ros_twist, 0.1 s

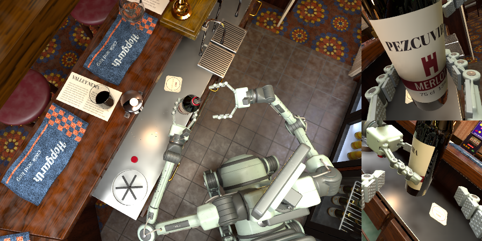R 522 138 216, 17 97 -18, 95 -12 27, 116. L 549 238 189, 86 -51 -4, -51 -83 -22, 71. Camera 224 349 1273, 23 -6 -97, -27 -96 -1

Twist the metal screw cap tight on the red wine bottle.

right_twist: {linear: {x: 0.052, y: 0.181, z: 0.020}, angular: {x: 0.06, y: -0.02, z: 0.11}}
right_gripper: {position: 0.116}
left_twist: {linear: {x: 0.051, y: -0.048, z: -0.098}, angular: {x: -0.32, y: -0.07, z: -0.22}}
left_gripper: {position: 0.062}
